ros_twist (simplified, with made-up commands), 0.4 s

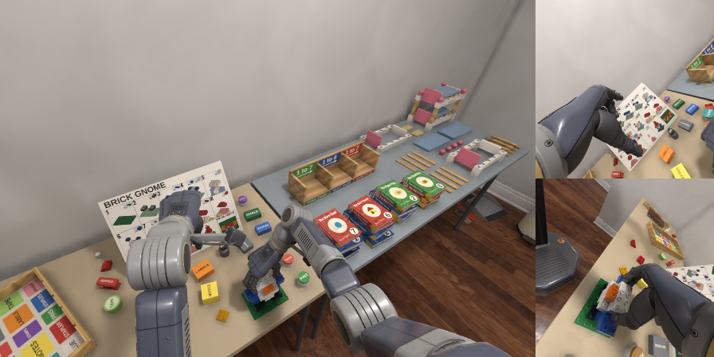R 507 -63 101, -1 0 -100, -37 93 1, 57, tips 14 9 124, 24 81 125, 6 81 125, -10 43 56, -22 41 51. L 518 84 404, 44 0 -90, -90 0 -44, 70, tips 15 11 123, 16 -104 124, 6 -43 79, -10 -40 66, -21 -39 59. Base. Camera 113 -13 852, 75 -12 -65, -15 -99 0

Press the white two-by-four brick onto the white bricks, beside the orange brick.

right_twist: {linear: {x: 0.003, y: 0.001, z: 0.009}, angular: {x: 0.00, y: 0.00, z: 0.00}}
right_gripper: {position: 0.042}
right_thumb: {thumb_x: -0.005, thumb_y: -0.052, thumb_z: 0.022}
right_index: {index_x: 0.001, index_y: 0.027, index_z: 0.007}
right_middle: {middle_x: 0.001, middle_y: 0.025, middle_z: 0.009}
right_ring: {ring_x: 0.000, ring_y: 0.000, ring_z: 0.000}
right_little: {little_x: 0.000, little_y: 0.000, little_z: 0.000}
left_twist: {linear: {x: 0.001, y: 0.000, z: 0.000}, angular: {x: 0.00, y: 0.00, z: 0.00}}
left_gripper: {position: 0.059}
left_thumb: {thumb_x: 0.000, thumb_y: -0.030, thumb_z: 0.001}
left_index: {index_x: -0.002, index_y: 0.024, index_z: 0.003}
left_middle: {middle_x: 0.000, middle_y: 0.001, middle_z: -0.004}
left_ring: {ring_x: 0.000, ring_y: 0.000, ring_z: 0.000}
left_little: {little_x: 0.000, little_y: 0.000, little_z: 0.000}
cmd_vel: {linear: {x: 0.000, y: 0.000}, angular: {z: 0.000}}
